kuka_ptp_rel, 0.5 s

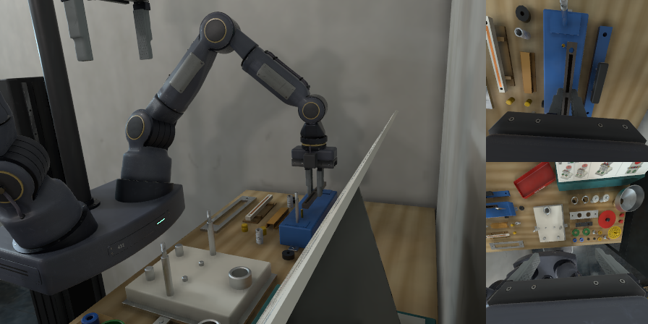R joints -36 5 -8 75 -18 108 23, 359 -182 479, 0 0 -100, 0 -100 0, 110. L joints -4 40 -21 89 -8 49 82, 514 303 103, 0 0 -100, 100 -1 0, 15. Torso joints 552. Base. Camera 765 -595 445, -44 86 -26, 90 44 -7

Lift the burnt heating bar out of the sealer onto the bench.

R: PTP_REL {A1 -0.07, A2 -0.12, A3 0.05, A4 0.10, A5 -0.02, A6 0.02, A7 0.09}
L: PTP_REL {A1 -0.42, A2 15.68, A3 2.11, A4 -23.58, A5 2.99, A6 9.27, A7 3.37}
L: GRIP(8.9)
